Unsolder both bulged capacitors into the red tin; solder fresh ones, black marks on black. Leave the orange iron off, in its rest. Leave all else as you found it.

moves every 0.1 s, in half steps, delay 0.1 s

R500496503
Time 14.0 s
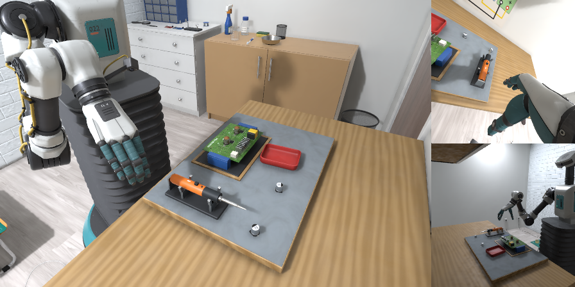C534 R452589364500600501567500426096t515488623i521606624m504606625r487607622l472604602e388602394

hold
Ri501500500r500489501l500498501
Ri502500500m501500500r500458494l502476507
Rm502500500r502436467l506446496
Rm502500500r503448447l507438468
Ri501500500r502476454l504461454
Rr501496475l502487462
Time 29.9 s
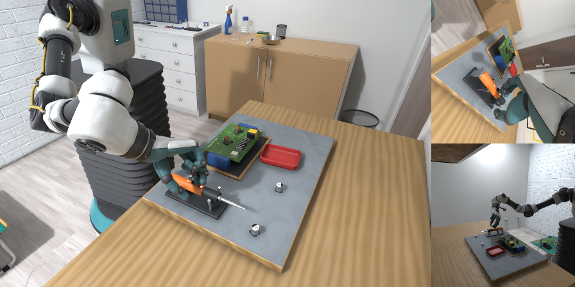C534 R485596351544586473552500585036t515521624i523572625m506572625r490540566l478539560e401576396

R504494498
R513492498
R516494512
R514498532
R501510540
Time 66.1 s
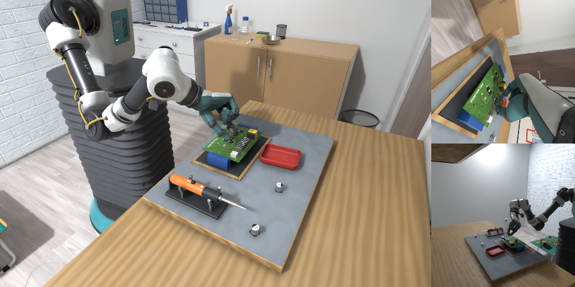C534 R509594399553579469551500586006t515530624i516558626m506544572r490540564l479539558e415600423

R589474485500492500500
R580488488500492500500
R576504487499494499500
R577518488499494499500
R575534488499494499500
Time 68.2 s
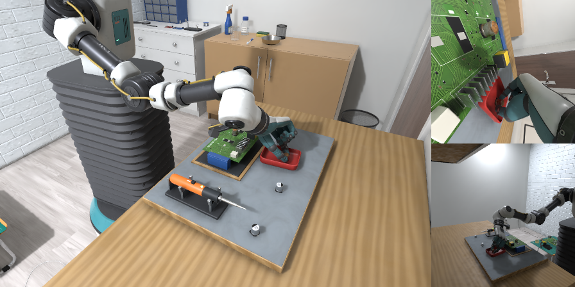C534 R545609393556579475541500591006t515530624i516558626m506544572r490540564l479539558e447577428

hold
Rt500501500i500499500
Rt500501500i500499500
Rt500498500i500502500
Rt500496500i499504500
Rt500496500
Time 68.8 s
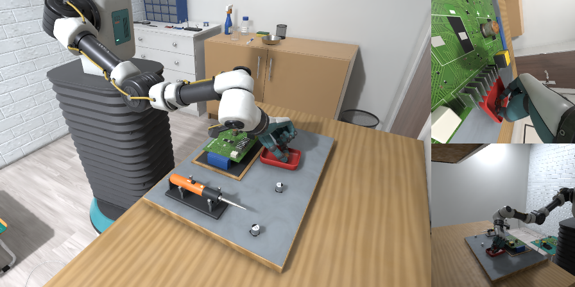C534 R545609393556579475541500591007t515529625i516559626m506544572r490540564l479539558e447577428

Rt500498500i499506500m500500501
Rt500501500r500500501l500500501
Rt500502500m500500502
Rr500500502l500500502
hold
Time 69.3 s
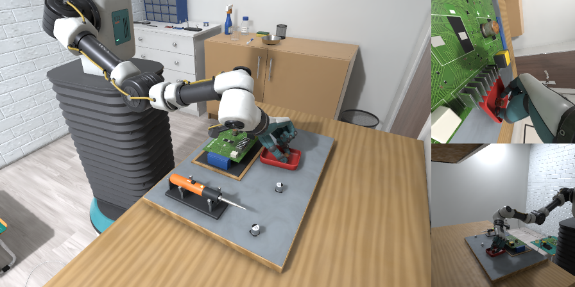C534 R545609393556579475541500591012t515527625i515565626m507544574r490540565l479539559e447577428

R497486503
R497468503
R489448509
R471434519500502500500
R449434534499504501500
R433440544499508501500
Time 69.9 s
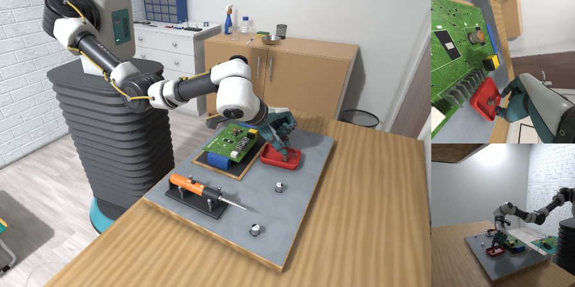C534 R543601394556579475541500591012t515528625i515565626m507544574r490540566l478539560e446578428

R428454547500508500500
R431472547500508500500
R432486543501506501500
R433496544501506501500
R432502543501506501500
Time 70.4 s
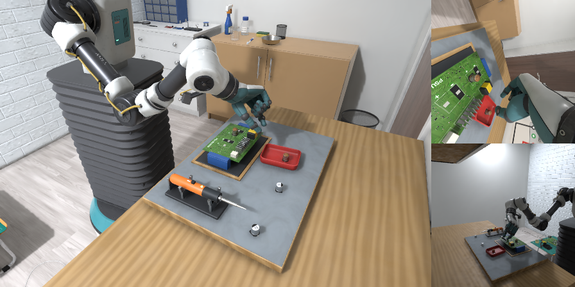C534 R527592405554579471547500588012t515528625i515565626m507544574r490540566l478539560e436593433

R432506546500508500500
R435508543500506500500
R444508538500506500500
R461506527
hold
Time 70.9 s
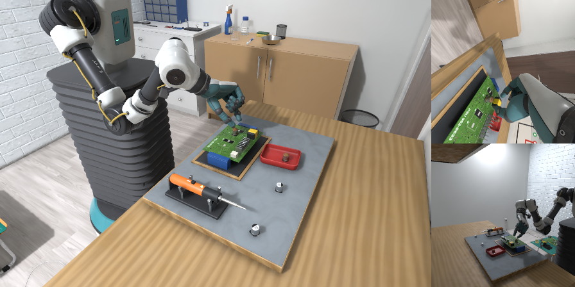C534 R511594414553579468552500586012t515528625i515565626m507544574r490540566l478539560e424604438

R495500506
hold
hold
R504504498t500497500i500503500
R510514495
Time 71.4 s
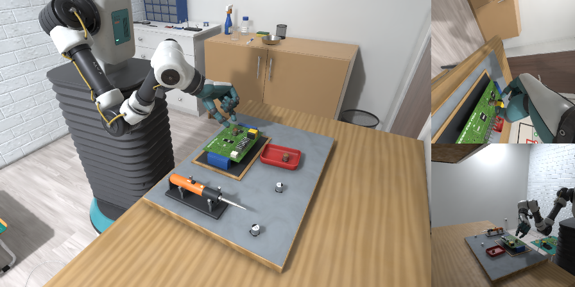C534 R509594416552579468552500585012t515528625i515565626m507544574r490540566l478539560e422605440

R514520494
R513522495
R510520495
R507520498
hold
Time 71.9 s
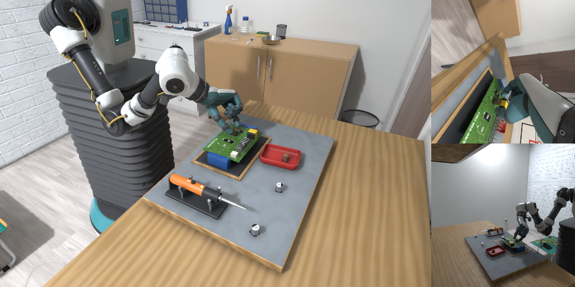C534 R511599414552579468552500585016t515525625i515568626m507544574r490540566l478539560e422605440

R500504503
hold
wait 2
R499496501500500503500t500506500i500494500
hold
Rt500506500i500494500
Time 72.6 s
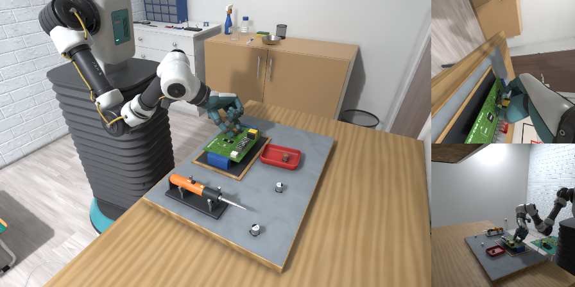C534 R512602414552579468552500585015t515526625i515567626m507544574r490540566l478539560e422606441

R500496503t500505500i501494500
Rt500505500i501494500
Rt500505500i501494500
Rt500502499i500497499m500500499r500500499l500500499
Rm500500498r500500498
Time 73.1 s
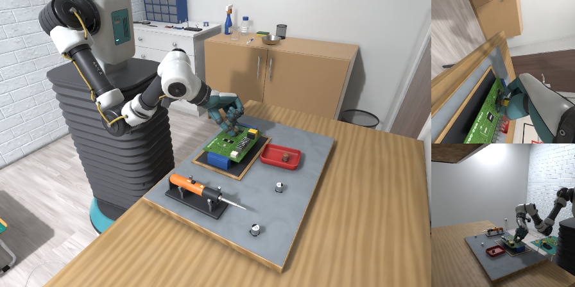C534 R512601414551580468552500585005t515532625i516560626m507544574r490540566l478539560e422606441

Rl501500498
R500494503m500500498
R499484504
R501470501500500497500
R517454488500498497500
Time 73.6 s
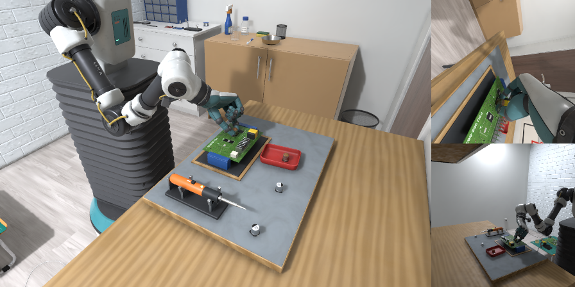C534 R512601414551580468552500585005t515531624i516559626m507544572r490540564l479539558e423605441

R536446474499494499500
R557452460500492500500
R568466454500490500500
R568486454500490500500
R562504457499490499500
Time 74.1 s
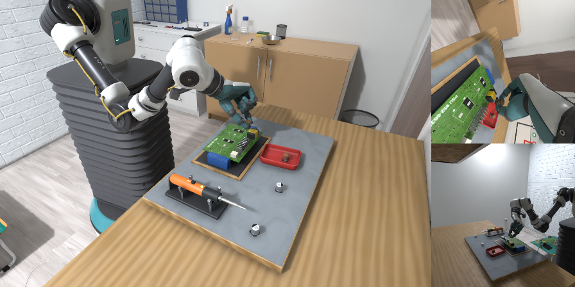C534 R522591407553580471548500588005t515531624i516559626m507544572r490540564l479539558e433595433

R557526460499492499500
R553544465499494499500
R543548472500494500500
R532542481
R518524490
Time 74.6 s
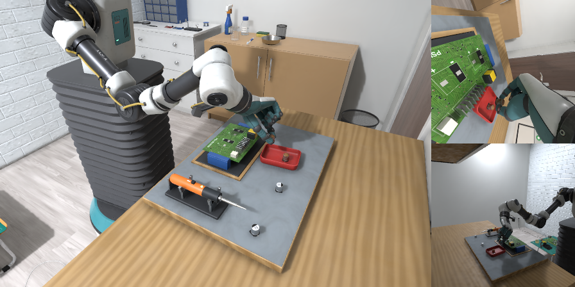C534 R536598397555580475542500591005t515531624i516559626m507544572r490540564l479539558e441585429

R504508498499498499500
hold
R497496503
hold
hold
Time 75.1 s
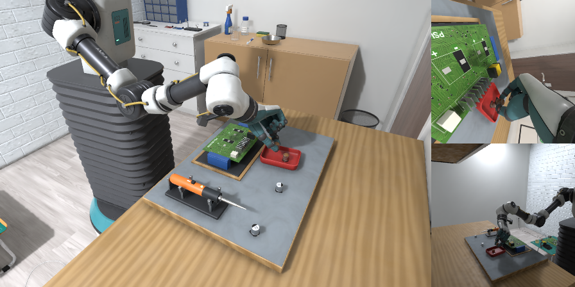C534 R538602395556579476540500591005t515531624i516559626m507544572r490540564l479539558e442583428

R500508503
R500522503
R499532504
R499528504t501503499r500501499
R499518504
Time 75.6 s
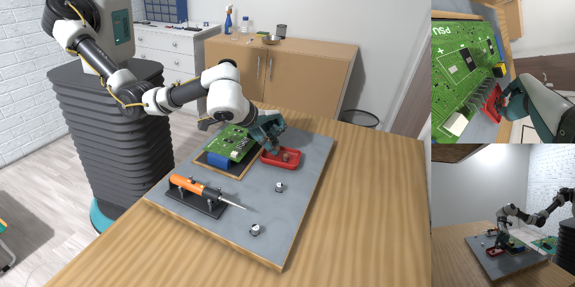C534 R538606395556579476540500591005t515531624i516559626m507544572r490540564l479539558e442584429

R500508503
R500502503
hold
hold
hold
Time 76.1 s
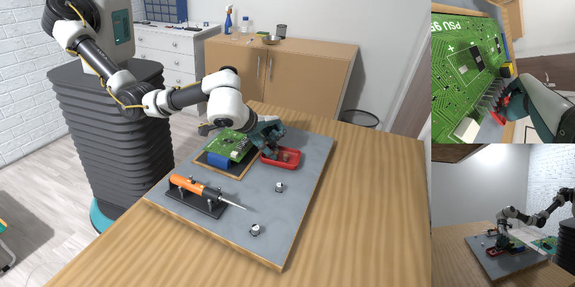C534 R539609395556579475540500591005t515532624i516560626m507544572r490541563l479539558e442584429

Rt500501500i500499500
Rt499500500i500499500
Rt500498500i500502500
Rt500496500i499504500
Rt500496500i499505500
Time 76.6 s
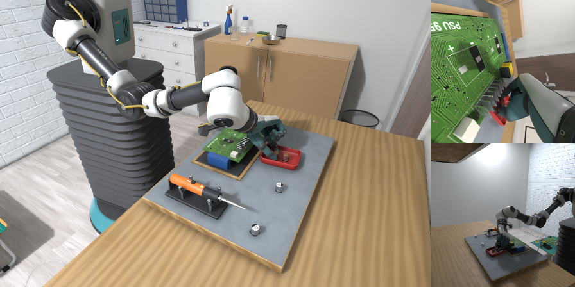C534 R539609395556579476540500591007t515530624i516560626m507544572r490541563l479539558e442584429

Rt500498500i499505500m500500501r500500501
Rl500500501
Rt500501500m500500502r500500502
Rl500500502
Rr500499501
R497484503
R497464503
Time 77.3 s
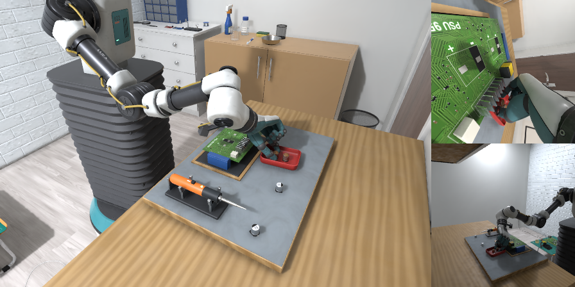C534 R539609395556579475540500591012t515528624i515566626m507544574r490541566l479539559e442584429

R488442492501504501500
R472430471503508506500
R452428449506512508500
R439432434507514513500
R432446430509514514500
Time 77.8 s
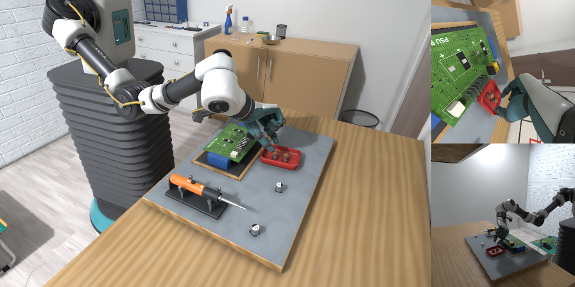C534 R534597390552581475545499590012t515528624i515566626m507544574r490540566l479539560e441581424

R429462424509516514500
R424476420509516514500
R423484419512518514500
R423492419512518514500
R424496420510518515500
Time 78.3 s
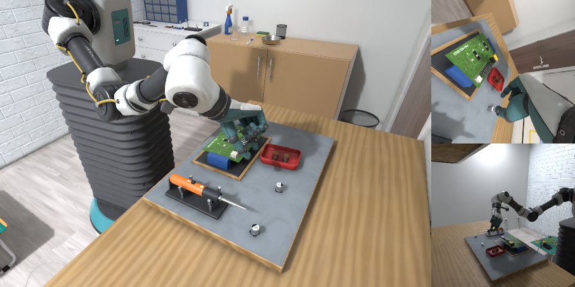C534 R516589371539589475556498583012t515528624i515566626m507544574r490540566l479539560e432575411

R427498423509516514500
R430500426509516514500
R434504430507514513500
R439508437507514513500
R445510445506512511500
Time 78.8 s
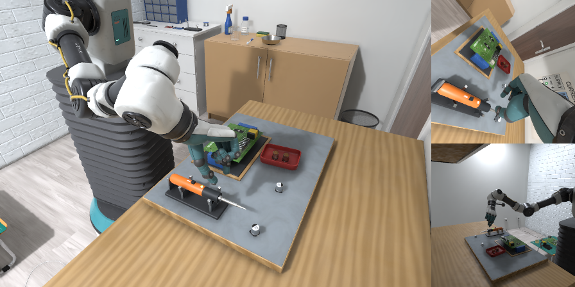C534 R498590352525594479567499574012t515528624i515566626m507544574r490540566l479539560e425568401

R453510453506510508500
R468506470503508506500
R484500488
hold
hold
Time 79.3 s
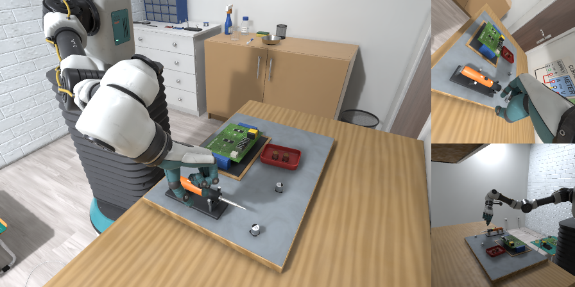C534 R489593342518597481573500569012t515528624i515566626m507544574r490540566l479539560e424561397

hold
hold
B503500500
B510498500
R500496503 B521497500
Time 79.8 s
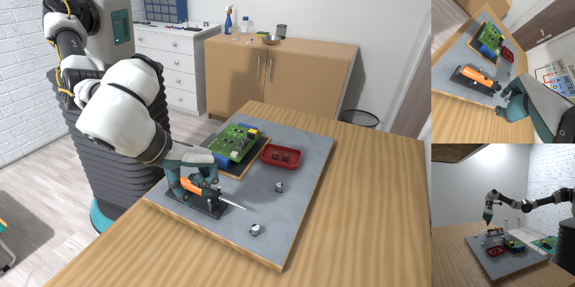C534 R489593341518597481573500569012t515528624i515566626m507544574r490540566l479539560e424561397

B531495501
B537495501
B539494501
B537495500
B530495500
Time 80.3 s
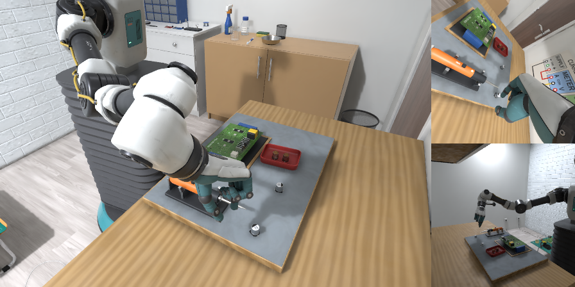C534 R504593332518597481573500569012t515528624i515566626m507544574r490540566l479539560e437561389

B520497500
B508499500
hold
hold
R497496506500500500500
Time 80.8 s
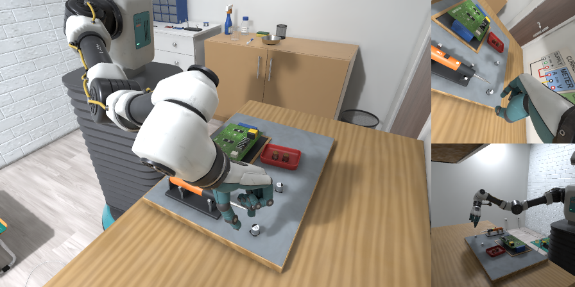C534 R510592329518597481573500569012t515528624i515566626m507544574r490540566l479539560e444562384

hold
hold
hold
hold
hold
